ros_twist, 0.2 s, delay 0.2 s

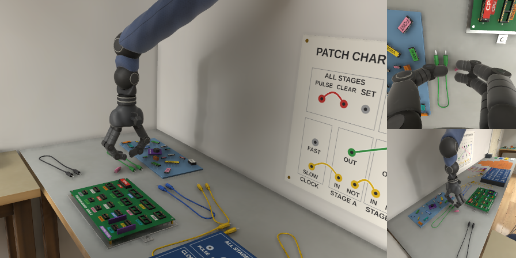R 719 -213 51, -1 0 -100, -71 71 1, 14, tips 0 -19 159, 15 18 160, -15 18 160. Camera -346 -635 507, 94 18 -30, 20 -98 4

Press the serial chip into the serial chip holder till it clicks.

twist: {linear: {x: 0.259, y: 0.085, z: -0.023}, angular: {x: 0.00, y: -0.04, z: -0.07}}
gripper: {position: 0.014}
thumb: {thumb_x: 0.000, thumb_y: 0.000, thumb_z: 0.000}
index: {index_x: 0.000, index_y: 0.000, index_z: 0.000}
middle: {middle_x: 0.000, middle_y: 0.000, middle_z: 0.000}
